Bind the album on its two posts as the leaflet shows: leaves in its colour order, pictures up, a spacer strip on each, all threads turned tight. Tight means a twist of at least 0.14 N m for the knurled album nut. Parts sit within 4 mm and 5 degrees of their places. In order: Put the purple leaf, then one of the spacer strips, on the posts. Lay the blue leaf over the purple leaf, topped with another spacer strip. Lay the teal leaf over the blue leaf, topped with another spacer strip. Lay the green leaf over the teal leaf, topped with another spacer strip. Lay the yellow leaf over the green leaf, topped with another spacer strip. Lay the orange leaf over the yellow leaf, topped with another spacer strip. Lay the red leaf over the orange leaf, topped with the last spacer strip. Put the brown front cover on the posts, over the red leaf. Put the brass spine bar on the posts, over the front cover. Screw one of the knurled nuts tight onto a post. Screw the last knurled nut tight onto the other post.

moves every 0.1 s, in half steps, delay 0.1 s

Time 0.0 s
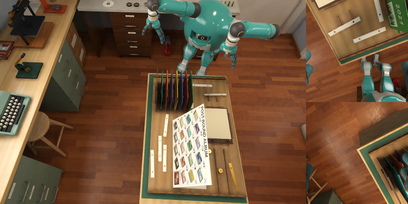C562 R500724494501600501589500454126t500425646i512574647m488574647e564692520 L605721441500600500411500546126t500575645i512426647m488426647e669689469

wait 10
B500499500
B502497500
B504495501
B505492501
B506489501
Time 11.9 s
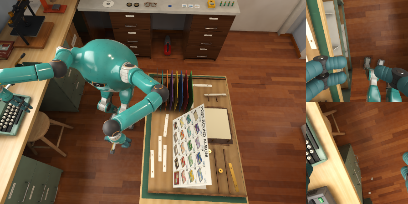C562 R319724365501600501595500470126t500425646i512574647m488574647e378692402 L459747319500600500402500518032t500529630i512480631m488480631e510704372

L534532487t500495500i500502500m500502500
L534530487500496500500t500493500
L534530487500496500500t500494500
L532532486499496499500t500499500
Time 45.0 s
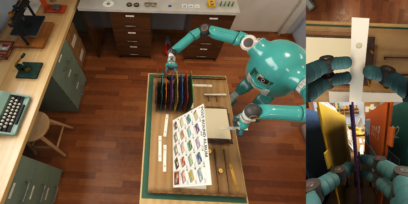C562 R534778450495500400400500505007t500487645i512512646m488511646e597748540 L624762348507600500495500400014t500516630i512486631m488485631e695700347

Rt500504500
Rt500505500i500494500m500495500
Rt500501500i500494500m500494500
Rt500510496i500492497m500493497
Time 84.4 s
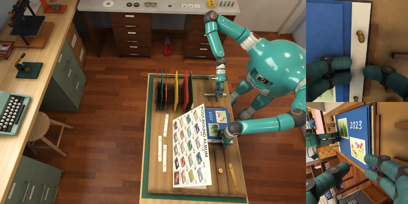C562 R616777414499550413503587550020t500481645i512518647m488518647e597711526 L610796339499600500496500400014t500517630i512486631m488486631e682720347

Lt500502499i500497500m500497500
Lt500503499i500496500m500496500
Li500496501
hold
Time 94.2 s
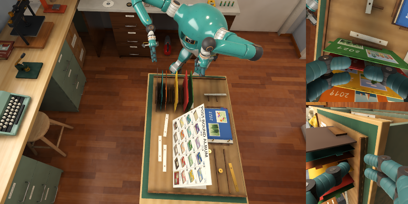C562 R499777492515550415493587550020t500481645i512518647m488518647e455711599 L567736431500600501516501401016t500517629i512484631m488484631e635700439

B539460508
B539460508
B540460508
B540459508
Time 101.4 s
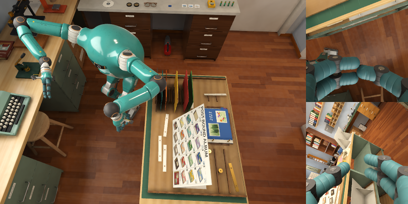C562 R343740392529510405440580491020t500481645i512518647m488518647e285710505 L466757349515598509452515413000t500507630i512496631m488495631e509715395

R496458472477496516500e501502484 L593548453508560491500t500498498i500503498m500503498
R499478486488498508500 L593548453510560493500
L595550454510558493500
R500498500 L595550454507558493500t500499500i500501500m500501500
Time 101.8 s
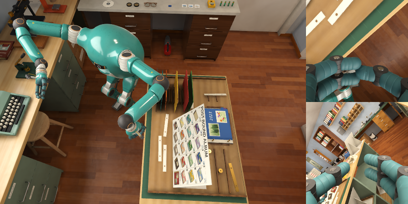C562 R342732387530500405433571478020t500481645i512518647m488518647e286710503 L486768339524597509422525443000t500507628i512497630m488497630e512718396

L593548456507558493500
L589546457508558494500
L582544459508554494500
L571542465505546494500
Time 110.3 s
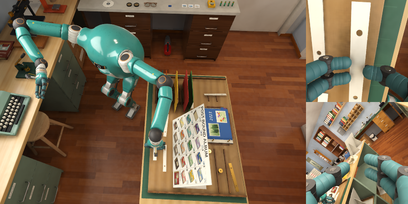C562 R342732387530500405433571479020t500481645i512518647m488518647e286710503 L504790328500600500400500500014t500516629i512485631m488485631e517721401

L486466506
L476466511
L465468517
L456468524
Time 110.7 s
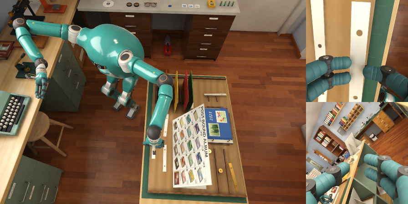C562 R342732387530500405433571479020t500481645i512518647m488518647e286710503 L501783330500600500400500500014t500516629i512485631m488485631e518720402

L447466527
L437462532
L431458536
L426454538
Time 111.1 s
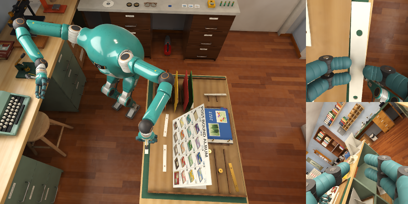C562 R342732387530500405433571479020t500481645i512518647m488518647e286710503 L488775336500600500400500500014t500516629i512485631m488485631e519719404

L424452538
L422454540
L422454540
L424454538
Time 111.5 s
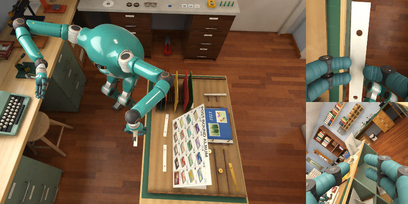C562 R342732387530500405433571479020t500481645i512518647m488518647e286710503 L472765345501600500400501500014t500516629i512485631m488485631e517718402

L424454538
L422452540
L424452541e465480476
L425452540e462478473
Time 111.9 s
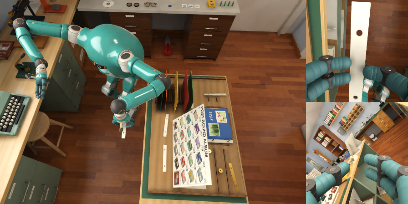C562 R342732387530500405433571479020t500481645i512518647m488518647e286710503 L456755353500600500400500500014t500516629i512485631m488485631e511716397

L421448541e455474472
L424456541
L431458536
L439462531
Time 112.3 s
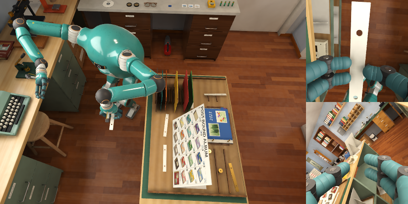C562 R342732387530500405433571479020t500481645i512518647m488518647e286710503 L439745361500600500400500500014t500516629i512485630m488485631e502711391

L446468526
L458476521
L468480517
R500500500 L474482514
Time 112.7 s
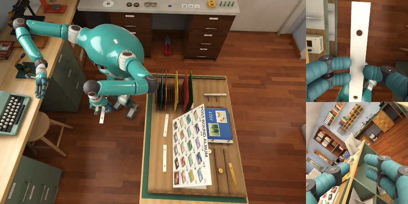C562 R342732387530500405433571479020t500481645i512518647m488518647e286710503 L429739367500600500400500500014t500516629i512485631m488485631e494707388

L475484512
L485492508
L494498503
hold
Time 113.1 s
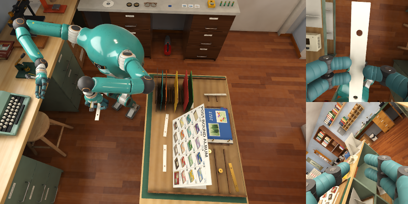C562 R342732387530500405433571479020t500481645i512518647m488518647e286710503 L425736369500600500400500500014t500516629i512485631m488485631e491706387

hold
B497499500
B487498500
B473496500
B459495500
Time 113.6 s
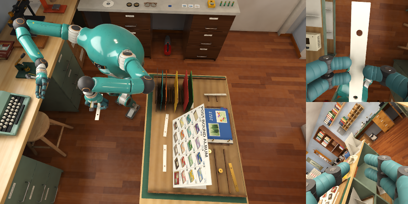C562 R343733389530500405433571479020t500481645i512518647m488518647e288710508 L426737371500600500400500500014t500516629i512485631m488485631e493706392

B448493500
B442492500
B439491500
B440492500
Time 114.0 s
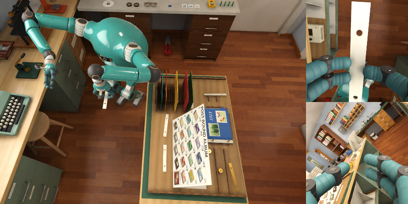C562 R353732411530500405433571478020t500481645i512518647m488518647e298710530 L436736393500600500400500500014t500516629i512485631m488485631e503706414

B445493500
B453494500
B464495500
B477496500
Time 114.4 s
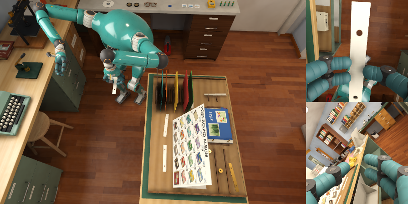C562 R363732432530500405433571478020t500481645i512518647m488518647e307710549 L446736414500600500400500500014t500516629i512485631m488485631e512706433

B490498500
B498501500
B499504500
B495507500
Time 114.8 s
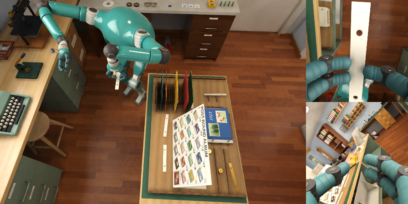C562 R364732436530500405433571479020t500481645i512518647m488518647e308710552 L447736417500600500400500500014t500516629i512485631m488485631e514706435

B492510500
B489513500
B487516500
B486518500
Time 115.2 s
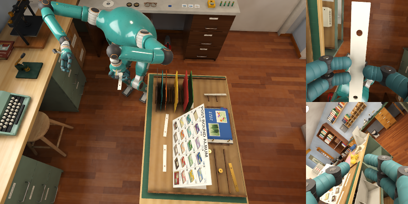C562 R370732436530500405433571479020t500481645i512518647m488518647e315710552 L453736418500600500400500500014t500516629i512485631m488485631e521706436

B484520499
B482522499
B481525500
B479528500
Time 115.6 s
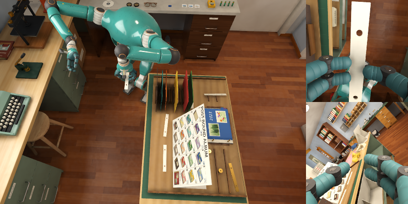C562 R381732438530500405433571479020t500481645i512518647m488518647e327710554 L464736419500600500400500500014t500516629i512485631m488485631e533706437

B477530499
B476531499
B475533499
B474534500
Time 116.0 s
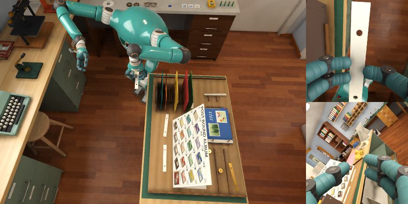C562 R398732439530500405433571479020t500481645i512518647m488518647e344710555 L481736420500600500400500500014t500516629i512485631m488485631e549706438

B473536500
B471537499
B470538499
B470539499
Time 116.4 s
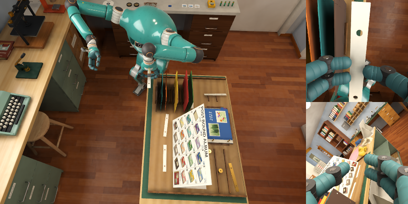C562 R417732441530500405433571479020t500481645i512518647m488518647e364710557 L500736422500600500400500500014t500516629i512485631m488485631e569706440

B470540499
B469540499
B469540500
B469540500
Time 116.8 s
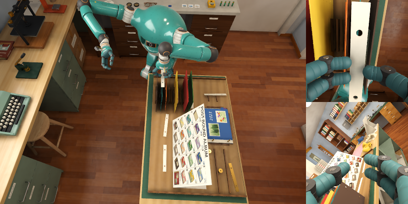C562 R439732442530500404433571479020t500481645i512518647m488518647e386710559 L521736423500600500400500501014t500516629i512485631m488485631e590706441

B469540499
B470540499
B470539499
B471538499
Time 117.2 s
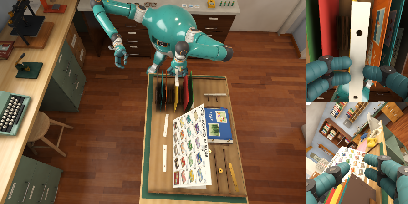C562 R460732444529500404433571479020t500481645i512518647m488518647e407710561 L543736425500600500400500501014t500516629i512485631m488485631e612706443

B472537499
B473536499
B473535500
B474533500
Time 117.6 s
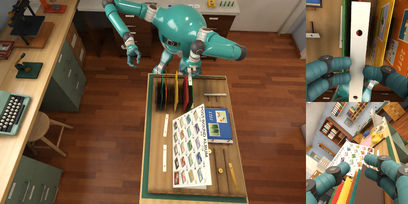C562 R480732446529500404433571479020t500481645i512518647m488518647e427710563 L562736426500600500400500501014t500516629i512485631m488485631e631706444

B476531499
B478529499
L499500499 B479527499
B481525500
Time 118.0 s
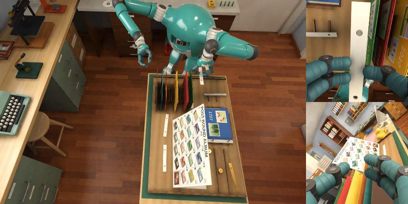C562 R496732447529500404433571480020t500481645i512518647m488518647e443710565 L579736428500600500400500501014t500516629i512485631m488485631e647706445

B483523500
B484520500
B486518499
B489515499
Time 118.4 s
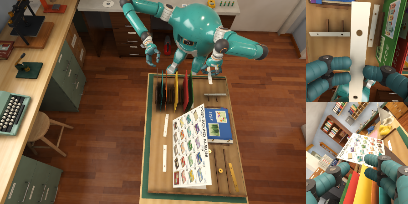C562 R508732448529500404433571480020t500481645i512518647m488518647e454710565 L591736429500600500400500501014t500516629i512485631m488485631e658706446

B491512500
B493509500
B495507500
B497504500
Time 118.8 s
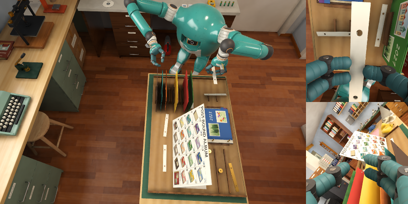C562 R514732449529500404433571480020t500481645i512518647m488518647e460710566 L597736429500600500400500502014t500516629i512485631m488485631e663706446

B498502500
B498504500
B495508500
B492514500
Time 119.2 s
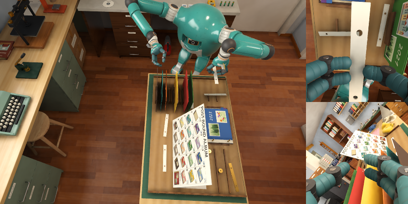C562 R515732449529500404433571480020t500481645i512518647m488518647e462710566 L598736429500600500400500502014t500516629i512485631m488485631e666706446

B489519500
B487523501
B484527501
B482530501
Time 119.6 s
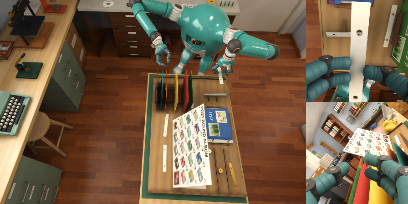C562 R526732448529500404433571479020t500481645i512518647m488518647e473710565 L608736428500600500400500501014t500516629i512485631m488485631e677706446

B481533500
B480535500
B479537500
B478537501
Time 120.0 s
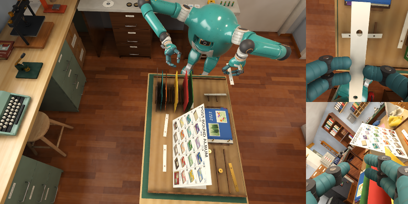C562 R543732447529500404433571479020t500481645i512518647m488518647e490710564 L625736427500600500400500501014t500516629i512485631m488485631e694706445

B478537501
B479536501
B480535500
B481533500
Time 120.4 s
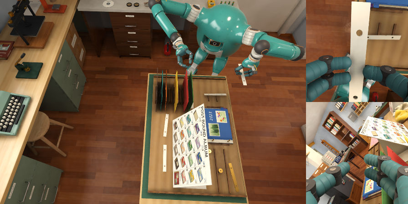C562 R562732446529500404433571479020t500481645i512518647m488518647e508710563 L644736427500600500400500501014t500516629i512485631m488485631e713706444

B482531501
B484528501
B487524500
B489519500
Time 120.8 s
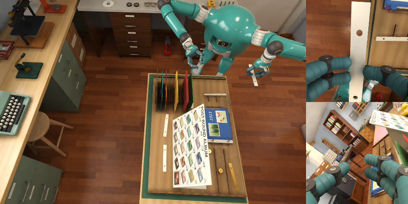C562 R577732445529500404433571479020t500481645i512518647m488518647e522710561 L659736426500600500400500501014t500516629i512485631m488485631e727706443

B492514500
B494510500
hold
hold
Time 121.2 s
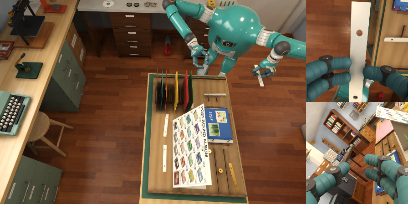C562 R583732445529500404433571479020t500481645i512518647m488518647e528710561 L666736425500600500400500501014t500516629i512485631m488485631e732706443

hold
hold
hold
R479502505499504510500t500501500i500498500m500498500
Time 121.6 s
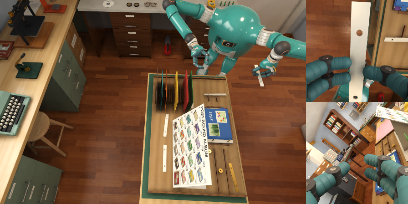C562 R583732445529500404433571479020t500481645i512518647m488518647e527710561 L665736425500600500400500501014t500516629i512485631m488485631e732706443

R451506509497508521500t500505500i500495500m500494500
R424510514497514533500i500495500
R410516517496516540500t500505500i500495500
R405522523496516540500t500506498i500495498m500495498
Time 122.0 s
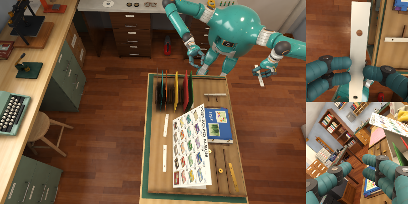C562 R571734447522502402420557483012t500485645i512514647m488514647e527710569 L665736425500600500400500501014t500516629i512485631m488485631e732706443

R405532529497516538500t500501500i500498500m500499500
R409542539496514534500
R415550544497512530500i500501501
R423556548498512526500e498524550
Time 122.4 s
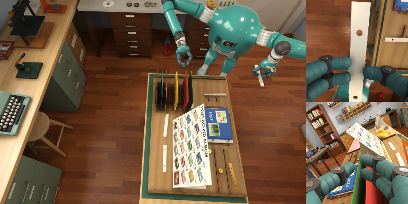C562 R551741454510503401406533491008t500487645i512512647m488512647e525715581 L665736425500600500400500501014t500516629i512485631m488485631e732706443

R428558551497510524500
R430560552498508523500
R428560551498510523500
R430558549498510523500
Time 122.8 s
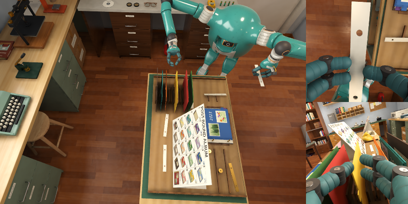C562 R534754464502502400401515498008t500487645i512512647m488512647e525720591 L665736425500600500400500501014t500516629i512485631m488485631e732706443

R435556549498508520500
R446546540498506517500
R461532527499504513500
R479516513
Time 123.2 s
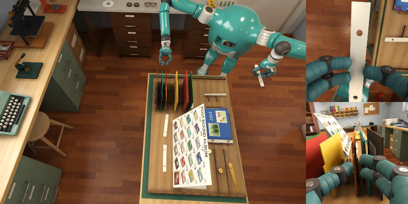C562 R522765473497500400400501503008t500487645i512512647m488512647e525723595 L665736425500600500400500501014t500516629i512485631m488485631e732706443

R493506504
hold
hold
R499516480500502500500
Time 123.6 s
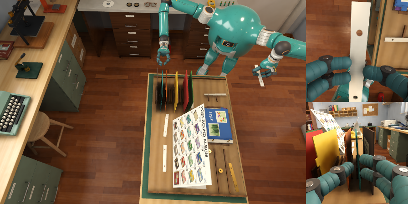C562 R520766474496500400400500504008t500487645i512512647m488512647e526723595 L665736425500600500400500501014t500516629i512485631m488485631e732706443

R497534459e485506437
R495548444e483514416
R495548441e487516414
R497536451e492518435
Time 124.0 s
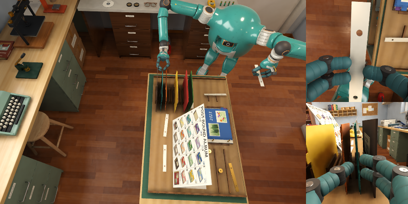C562 R519775464495500400400500505008t500487645i512512647m488512647e522726579 L665736425500600500400500501014t500516629i512485631m488485631e732706443

R499518463e497512453
R499508472e499504469
R499504475e499504477
R498502476
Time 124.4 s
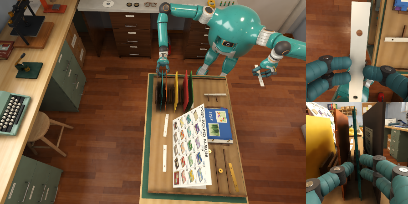C562 R519777457495500400400500505008t500487645i512512647m488512647e522728571 L665736425500600500400500501014t500516629i512485631m488485631e732706443

R498502476
R499498475
R499498475
R498498485499500501500 Lt500498500m500503498
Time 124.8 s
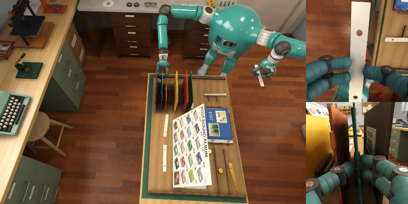C562 R519778452495500400400500505007t500487645i512512647m488511647e522729567 L665736425500600500400500501014t500516629i512485631m488485631e732706443

hold
hold
Rt500504500i500496500m500501500
Ri500495500 Lt500496498i500503499
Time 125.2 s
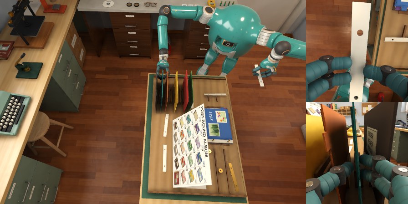C562 R519778451495500400400500505006t500487645i512511647m488510646e522729567 L665736425500600500400500501014t500517631i512486630m488486630e732706443

Rt500504500
Rt500505500i500500499
Rt500504498i500496498m500498499
Rt500514493i500488494m500491496
Rt500522487i500480491m500483492
R500500497t500523486i500479490m500482491
Rt500523486
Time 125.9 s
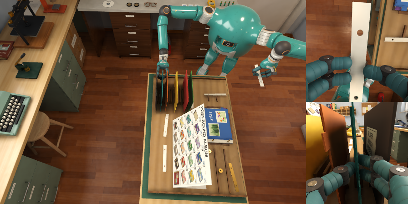C562 R518778451495500400400500505000t500492645i512507646m488508645e522729567 L665736425500600500400500501014t500517631i512486630m488486630e732706443

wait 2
R501490514 L497504497500490500500
R501476528500498500500 L496508493500480500500
R501454525 L494510492499476499500
R502436515 L494512492499474499500
